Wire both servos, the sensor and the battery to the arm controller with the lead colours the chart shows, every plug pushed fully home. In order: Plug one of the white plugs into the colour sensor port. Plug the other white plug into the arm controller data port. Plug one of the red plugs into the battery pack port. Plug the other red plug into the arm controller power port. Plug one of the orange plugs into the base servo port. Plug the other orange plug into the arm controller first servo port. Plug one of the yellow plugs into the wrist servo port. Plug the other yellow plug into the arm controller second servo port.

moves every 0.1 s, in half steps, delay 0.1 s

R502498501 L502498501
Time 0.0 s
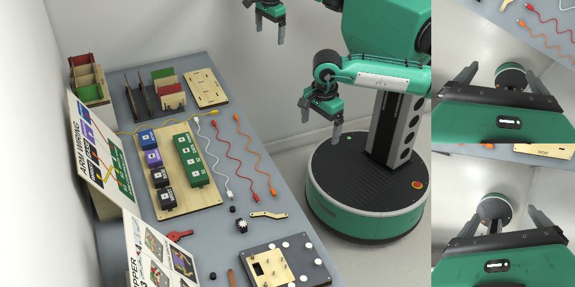C542 R534718628500600500443500582110e517677719 L560725503500600500442501582110e652683496

B502501499
B508505496
B517509492
B526514488
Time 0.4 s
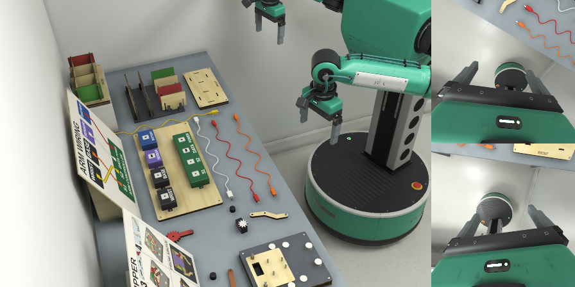C542 R533717628500600499444500583110e517677718 L558725502500600499443501582110e650683494

B534518484
B541522481
B547525478
B552527476
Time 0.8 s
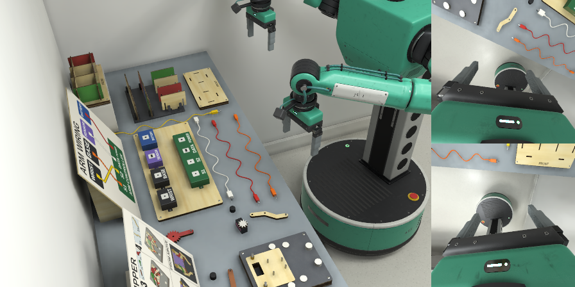C542 R524718618500600500448500585110e513677710 L542725491501600499447501585110e636684481

B556529474
B558530472
B560531471
B560531472
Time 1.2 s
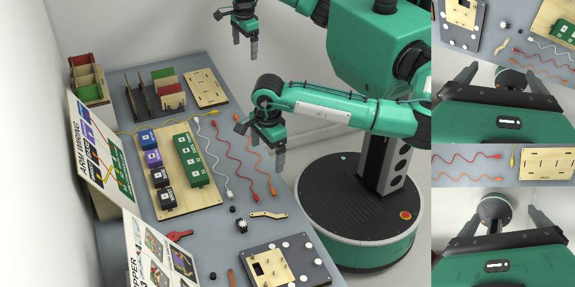C542 R509718604500600500455500589110e506677698 L517726477500600500454501589110e610684460

B559531473
B557530474
B553528475
B548525477
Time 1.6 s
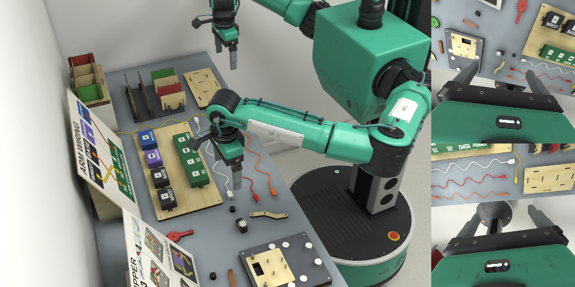C542 R492718592500600500462500592110e497677686 L490725464500600500461501592110e582683439

B541522480
B534518484
B527514487
B519510491
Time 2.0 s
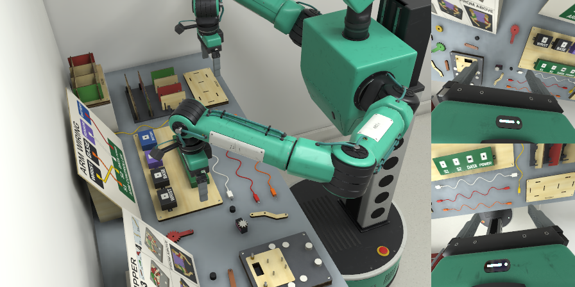C542 R481718584500600500467500594110e490677677 L472726457500600500467501594110e560683426

B510506495
hold
hold
hold
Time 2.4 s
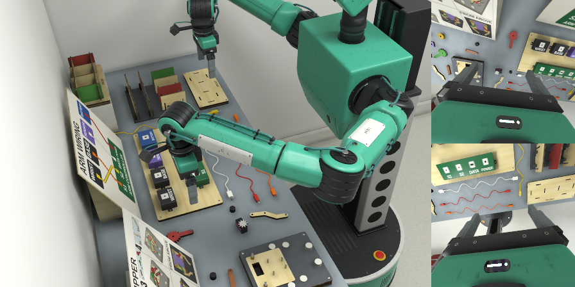C542 R478717583500600500468500595110e487677675 L467725456500600500468501595110e553683422

hold
hold
hold
hold
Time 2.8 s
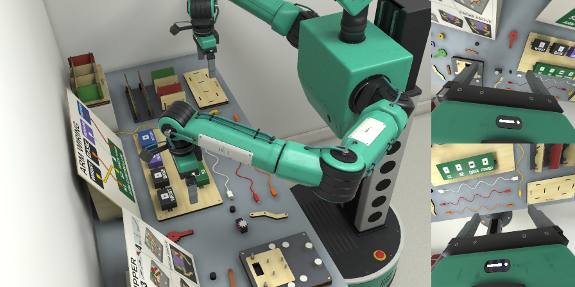C542 R478718583500600500468500595110e487677675 L467726456500600499468501595110e553683423

hold
E498508
E492528
E486550
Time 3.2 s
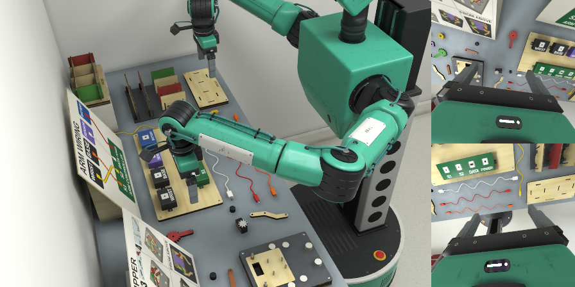C542 R478718583500600500468500595110e487677675 L467725456500600499468501595110e553683423

E484558
E488544
hold
hold
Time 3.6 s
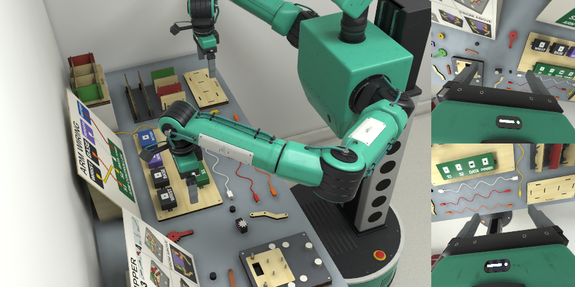C542 R478718583500600500468500595110e487677675 L467725456500600499468501595110e553683423

hold
hold
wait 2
R505502487501508496460 L519498496
R508508469502518490460 L539498490500500502500
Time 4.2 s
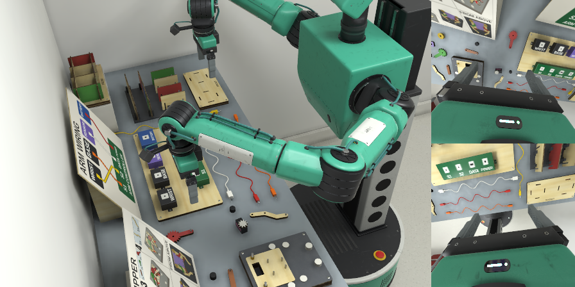C542 R478718583500600500468500595110e487677675 L467725456500600499468501595110e553683423

R512512449503526486460 L563498482499500504500
R515516436504534482460 L581498476499500504500
R519520420502540478460e466490426 L602496472499500504500
R519524408501542476477e465496421 L615496469499500504500
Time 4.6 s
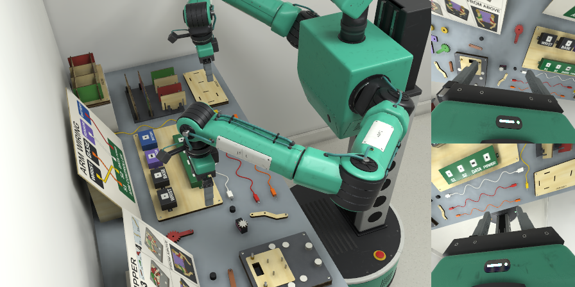C542 R480720573510599501486500599048e482676665 L479725453498600499468501595110e564685416

R520526404499544475500e467504424 L623496468499500504500
R520528404497546475500e471512433 L623498468499500504500
R519532408493546476500e476518440 L623496468499500504500
R519536410490544478500 L623496468
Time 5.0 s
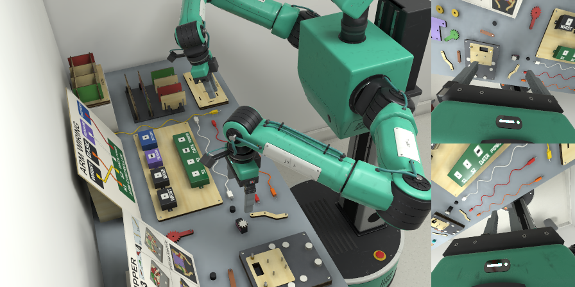C542 R484726553528596495519499598025e476676649 L504725446494600498468500595110e589690407

R518542414488544477500 L623496468500500502500
R515550417488546477500 L623496470497500504500
R513560425486546479500 L623496470497500504500
R512566431484546480500e486548491 L619496469499500504500
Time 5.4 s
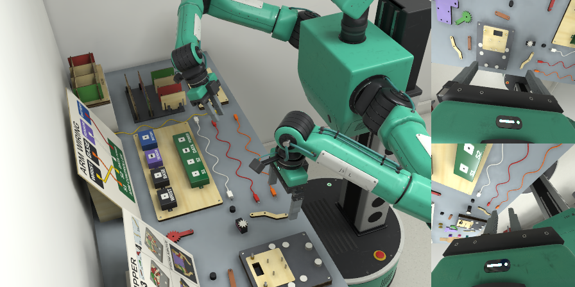C542 R487734536538590481546499589025e471683639 L527725440491600497468500595110e615699405

R510574441481546482500e488550498 L610496472
R509578447479546483500e490554500 L597496477500500502500
R508582451477546485500e491556502 L573496482
R507580455478546487500e493546503 L550496488498500500500
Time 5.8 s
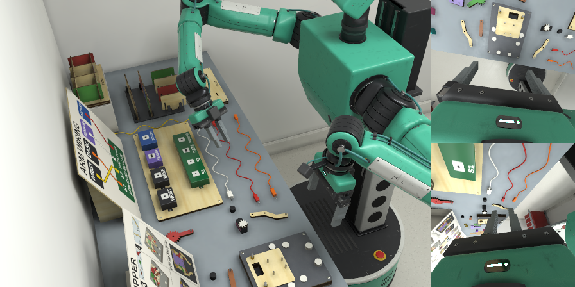C542 R490751520540580455576499565025e469693637 L553724433487599496468500595110e639710409

R506570462480542490500e495536493 L526498495
R504558470481536492500e497518487
R504540478485528495500e497498483
R504526489488518498500e499490485 Le495506497
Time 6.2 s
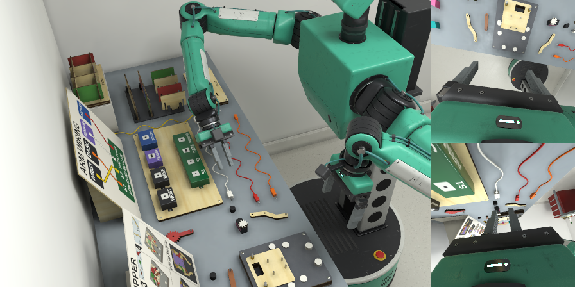C542 R491767511530569434592499540025e467700636 L559724432487599495468500595110e645714412

R503512496492510500500e500494490
Re500500498
R502496502
hold
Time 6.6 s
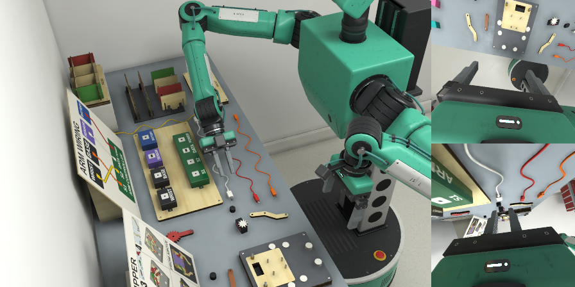C542 R491771509524564427595500531025e467698634 L560724432487599496468500595110e644714411

hold
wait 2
L502496502
L503496505
R503498505 L503496505
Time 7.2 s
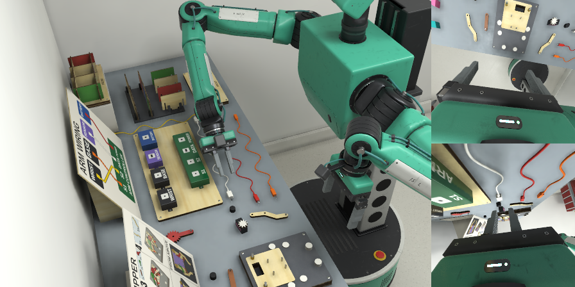C542 R491771509524564427595500531025e467698634 L559724432487599496468500595110e644714411

hold
R502496502
hold
R502500500
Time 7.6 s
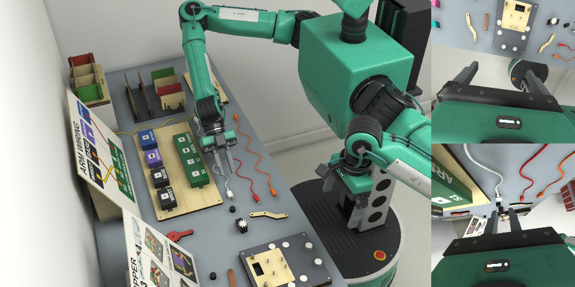C542 R491771509524564427595500531025e467698634 L560724432487599495468500595110e644714411

R504506493
R504512480
R506520469
R506530462500502500500
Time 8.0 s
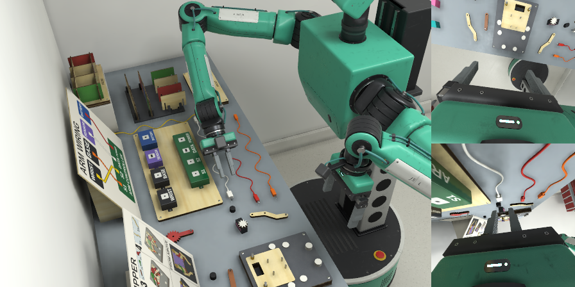C542 R492772507524564427595500531025e467698631 L560724432487599495468500595110e644714411

R506540469
R505544476500502500500
R502536488
R501522496
